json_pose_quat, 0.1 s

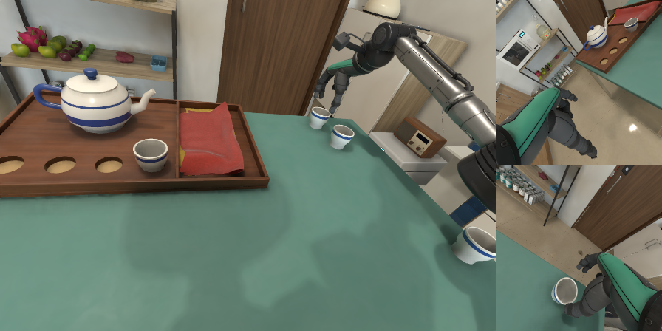R 693 -571 77, 1 0 -100, 97 -26 1, 73, tips 15 2 124, 24 90 125, 6 91 125, -10 40 66, -22 39 59. L 510 391 152, 1 0 -100, -86 50 -1, 69, tips 15 11 123, 15 -103 124, 6 -44 75, -10 -40 66, -21 -39 59. Base. Head -29 20. Camera 257 -45 324, 62 -45 -64, -44 -88 19
{"right": {"position": [0.693, -0.571, 0.077], "rotation": [0.002, 0.794, 0.608, 0.002], "gripper": 0.073, "thumb": [0.015, 0.002, 0.124], "index": [0.024, 0.090, 0.125], "middle": [0.006, 0.091, 0.125], "ring": [-0.010, 0.040, 0.066], "little": [-0.022, 0.039, 0.059]}, "left": {"position": [0.510, 0.391, 0.152], "rotation": [0.002, -0.498, 0.867, -0.004], "gripper": 0.069, "thumb": [0.015, 0.011, 0.123], "index": [0.015, -0.103, 0.124], "middle": [0.006, -0.044, 0.075], "ring": [-0.010, -0.040, 0.066], "little": [-0.021, -0.039, 0.059]}, "base": [0.000, 0.000, 0.000], "head": [-0.499, 0.352]}

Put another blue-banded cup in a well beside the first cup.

{"right": {"position": [0.686, -0.564, 0.065], "gripper": 0.074, "index": [0.024, 0.091, 0.125], "little": [-0.022, 0.040, 0.060]}, "left": {"thumb": [0.015, 0.011, 0.124], "index": [0.015, -0.104, 0.124]}, "head": [-0.497, 0.352]}
